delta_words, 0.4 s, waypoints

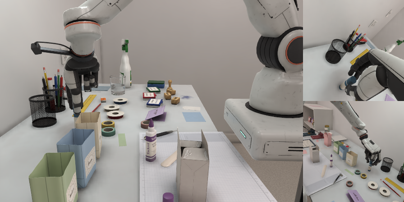R -242 253 778, -1 100 5, -35 -5 94, 29, tips 22 40 177, 35 91 178, 9 89 177, -14 59 82, -31 57 74. Camera 340, 0 29 96, 100 -1 0

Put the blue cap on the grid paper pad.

R left 1 up 4 tipnear 3 tipright 1 open 3t499500500i499501500m500503501r500498509l501499506
